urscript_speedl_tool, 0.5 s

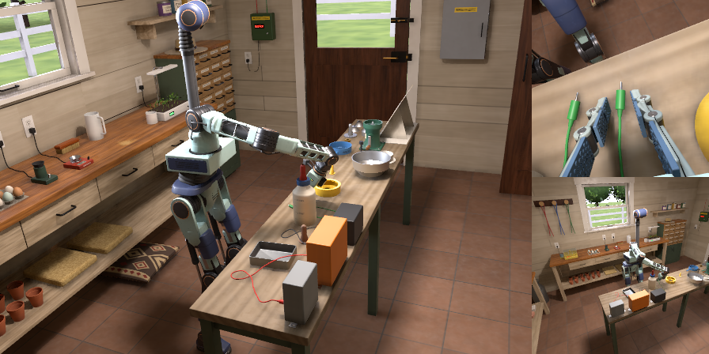R 97 1053 2132, -45 84 28, 52 -1 86, 34. Base. Camera 1078, -3 40 92, 100 7 0

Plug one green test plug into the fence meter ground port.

speedl(in_tool([0.000, 0.000, 0.000, 0.00, 0.00, 0.00]), a=5)
rq_move(255)
set_base([0.000, 0.000, 0.000])
